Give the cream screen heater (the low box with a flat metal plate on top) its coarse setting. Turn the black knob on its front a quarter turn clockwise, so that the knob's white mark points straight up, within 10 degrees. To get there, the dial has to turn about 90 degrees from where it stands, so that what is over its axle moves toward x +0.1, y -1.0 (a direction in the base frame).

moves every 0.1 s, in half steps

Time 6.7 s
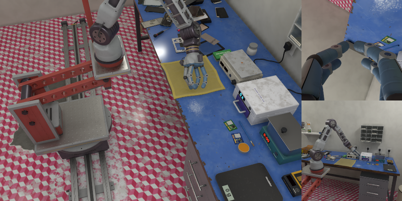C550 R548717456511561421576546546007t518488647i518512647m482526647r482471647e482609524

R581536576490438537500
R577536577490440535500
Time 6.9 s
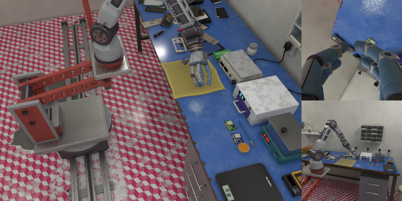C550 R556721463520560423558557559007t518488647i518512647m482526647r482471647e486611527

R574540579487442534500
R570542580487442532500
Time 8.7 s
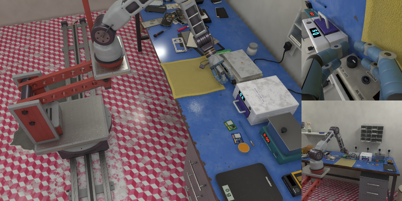C550 R592746491549554432481583552007t518488647i518512647m482526647r482471647e512632537

R529514491491500496500
R521510493493498496500
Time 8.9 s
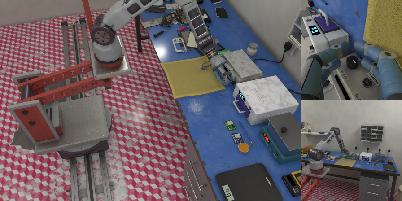C550 R595748490550552430482585550007t518488647i518512647m482526647r482471647e515635537

R515508494495498497500
hold
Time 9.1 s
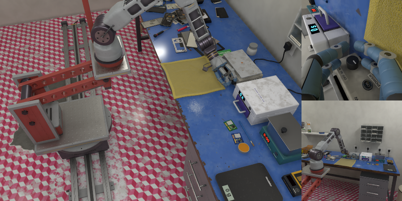C550 R596748490551550430483586549007t518488647i518512647m482526647r482471647e516637536

hold
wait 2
Rm500494500r500506500
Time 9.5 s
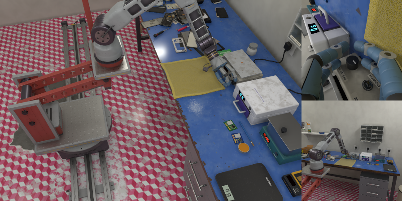C550 R596748490551550430483586549007t518488647i518512647m482526647r482471647e517637536

Rm500496501r500504501
Rm500496501r500504501
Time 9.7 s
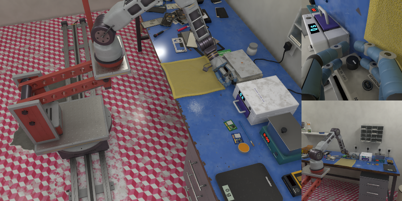C550 R596748490551550430483586549007t518488647i518512647m482523647r482474647e517637536

Rm500495501r500504501
Rm500494500r500505500
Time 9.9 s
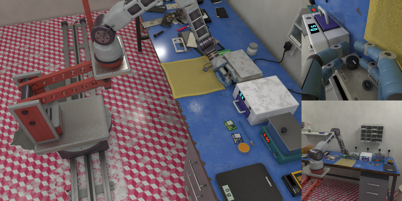C550 R596748490551550430483586549007t518488647i518512647m482521648r482475648e516637536

Rm500493499r500506500
Rm500492499r500506500
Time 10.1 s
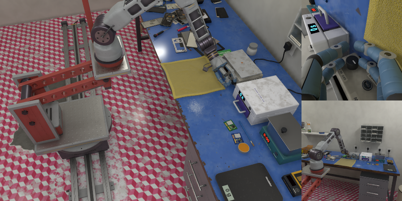C550 R596748490551550430483586549007t518489647i518512647m482520648r482479648e516637536

Rr500506500
Rr500507499
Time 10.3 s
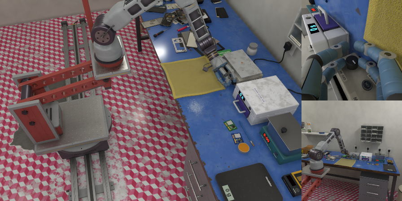C550 R596748490551550430483586549007t518489647i518512647m482519649r482481648e516637536

R501498498r500508498
Rm500493498
Rr500506499
hold
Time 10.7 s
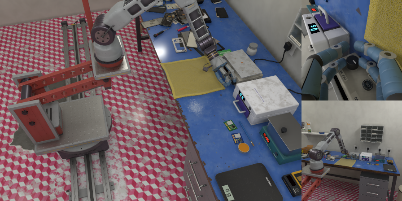C550 R596748490551550430483586549007t518489647i518512647m482520649r482482648e516637536

R501500498505502503500
R501500498514502507500
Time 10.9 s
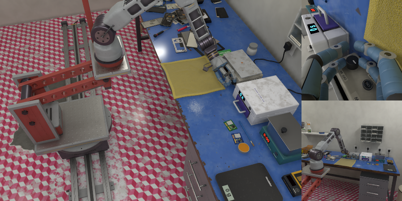C550 R596748490550551430482585550007t518489647i518512647m482519649r482482649e516637536

R501498496525502511500
R501496496532504513500
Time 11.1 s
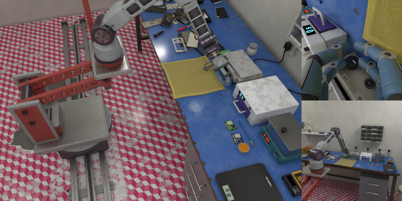C550 R596748490548560436479579558007t518489647i518512647m482519649r482482649e514635535

R501496496537504516500
R503498495539504518500
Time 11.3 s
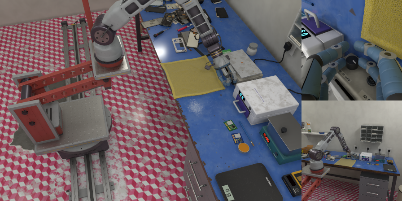C550 R596748490543570443476570568007t518489647i518512647m482519649r482482649e512632533

R503498493539502516500
R503498495536502514500
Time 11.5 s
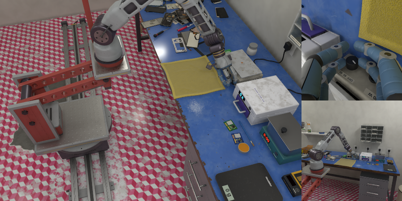C550 R597748489539579452473559576007t518489647i518512647m482519649r482482649e510630530

R503498495534502515500
R503500495532502515500
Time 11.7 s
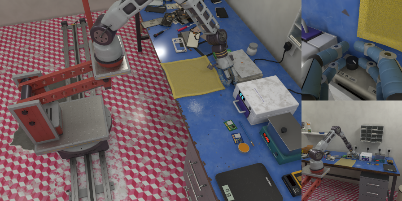C550 R597747489535585461471549582007t518489647i518512647m482519649r482482649e509630527

R501500496532502515500
R501502496534502515500
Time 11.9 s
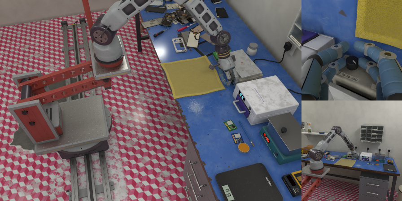C550 R597747489530591470470539587007t518489647i518512647m482519649r482481649e509630524

R503502495537500516500
R503502495539500518500
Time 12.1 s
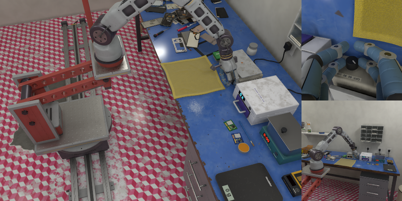C550 R597747489525595482468526591007t518489647i518512647m482519648r482481649e509631521

R503502495539500518500
R503502497534500515500
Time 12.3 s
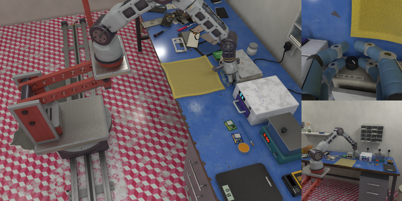C550 R597747489520598494467512594007t518489647i518512647m482518648r482481649e510634517

R501502498525500511500
R502502500514500507500
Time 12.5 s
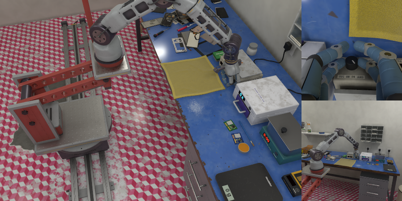C550 R597747489517599501467504594007t518489647i518512647m482518648r482481649e511636514

hold
R500504502
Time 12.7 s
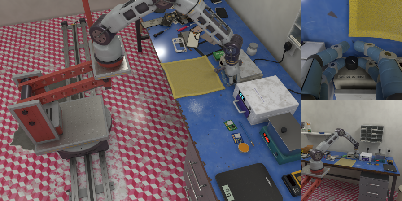C550 R597747489516599503467503594007t518489647i518512647m482518648r482480649e512637513

hold
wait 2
Rm500506500r500495500
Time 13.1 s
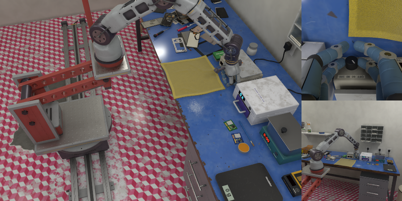C550 R597747489516599503467503594007t518489647i518512647m482518648r482480649e512637513

Rm500505499r500494500
hold
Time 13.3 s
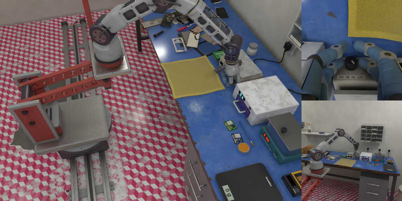C550 R597748489516599503467503594007t518489647i518512647m482522648r482476649e512637513

Rm500506500r500496500
Rm500506500r500500499
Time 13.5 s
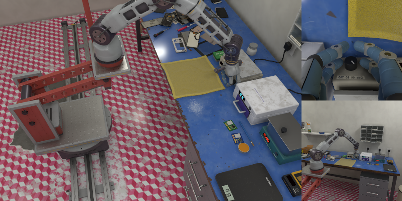C550 R597748489516599503467503594007t518489647i518512647m482523647r482475649e512637513

Rm500506500r500500499
Rm500504499r500500499
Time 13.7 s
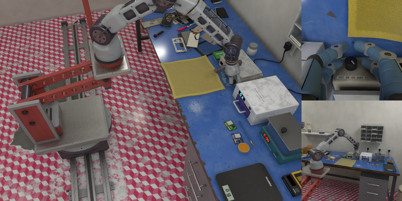C550 R597748489516599502467503594007t518489647i518512647m482528648r482475648e512637513

Rr500500499
hold
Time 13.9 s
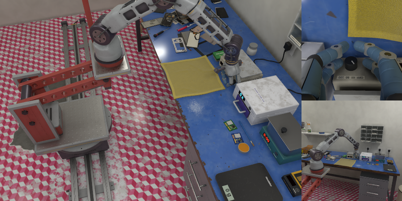C550 R597748489516599502467503594007t518489647i518512647m482529647r482475648e512637513

Rr500501499
hold
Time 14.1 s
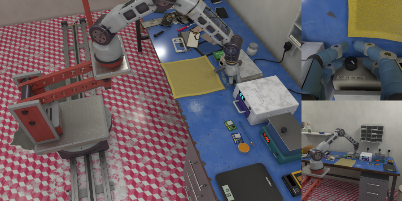C550 R597748489516599502467503594007t518488647i518512647m482529647r482476647e512637513

Rr500500499
hold
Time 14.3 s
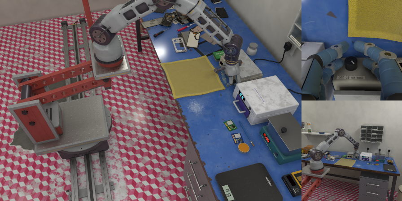C550 R597748489516599502467503594007t518488647i518512647m482529647r482476647e512637513

hold
R500500500491500496500
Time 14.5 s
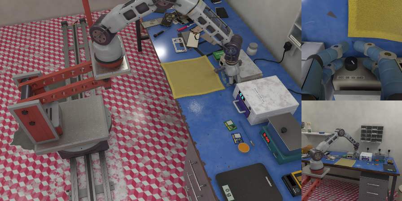C550 R597748489516599502467503594007t518488647i518512647m482529647r482476646e512637513

R499502502482500494500
R499502504473500490500
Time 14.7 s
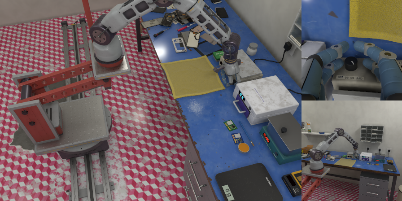C550 R597748489518598495467511594007t518488647i518512647m482529647r482476646e511636515

R499504502469500489500
R499502502466500487500
